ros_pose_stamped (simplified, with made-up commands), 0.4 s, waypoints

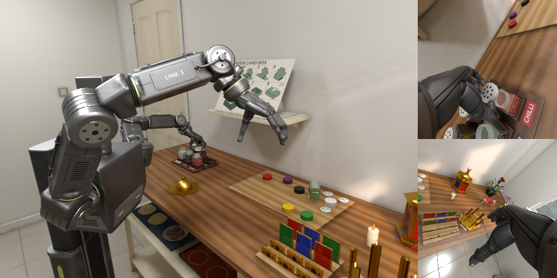R 567 -107 1299, 0 0 -100, 100 0 0, 81, tips 13 -10 103, 18 89 104, 3 90 105, -11 90 102, -24 88 86. L 167 718 975, 0 0 -100, -93 -36 0, 22, tips 13 -15 90, 13 -63 92, 5 -37 56, -9 -34 50, -18 -34 45. Base. Camera 597 -741 1491, -23 93 -29, 97 22 -5
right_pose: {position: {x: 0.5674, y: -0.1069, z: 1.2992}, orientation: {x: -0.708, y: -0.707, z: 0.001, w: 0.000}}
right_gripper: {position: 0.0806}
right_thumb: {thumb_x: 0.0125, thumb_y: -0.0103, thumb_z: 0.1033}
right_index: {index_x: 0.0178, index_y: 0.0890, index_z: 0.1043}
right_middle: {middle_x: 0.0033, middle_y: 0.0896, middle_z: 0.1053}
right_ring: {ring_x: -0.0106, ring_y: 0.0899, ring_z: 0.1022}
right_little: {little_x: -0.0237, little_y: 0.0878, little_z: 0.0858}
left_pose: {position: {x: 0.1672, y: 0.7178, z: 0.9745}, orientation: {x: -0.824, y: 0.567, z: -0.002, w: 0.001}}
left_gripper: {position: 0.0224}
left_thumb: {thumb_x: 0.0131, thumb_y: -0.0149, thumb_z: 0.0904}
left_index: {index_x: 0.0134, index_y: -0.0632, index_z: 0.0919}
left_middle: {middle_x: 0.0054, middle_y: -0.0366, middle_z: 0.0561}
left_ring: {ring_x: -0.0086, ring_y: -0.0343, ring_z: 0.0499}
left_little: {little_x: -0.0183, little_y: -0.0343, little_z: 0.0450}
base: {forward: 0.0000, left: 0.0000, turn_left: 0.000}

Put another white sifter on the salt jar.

right_pose: {position: {x: 0.5672, y: -0.1068, z: 1.2993}, orientation: {x: -0.708, y: -0.707, z: 0.001, w: 0.000}}
left_pose: {position: {x: 0.0725, y: 0.7854, z: 0.9720}, orientation: {x: -0.863, y: 0.505, z: 0.001, w: -0.001}}
left_gripper: {position: 0.0077}
left_thumb: {thumb_x: 0.0131, thumb_y: -0.0169, thumb_z: 0.0901}
left_index: {index_x: 0.0144, index_y: -0.0592, index_z: 0.0899}
left_middle: {middle_x: 0.0054, middle_y: -0.0366, middle_z: 0.0560}
left_ring: {ring_x: -0.0083, ring_y: -0.0341, ring_z: 0.0501}
left_little: {little_x: -0.0180, little_y: -0.0342, little_z: 0.0450}
base: {forward: 0.0001, left: 0.0000, turn_left: 0.000}
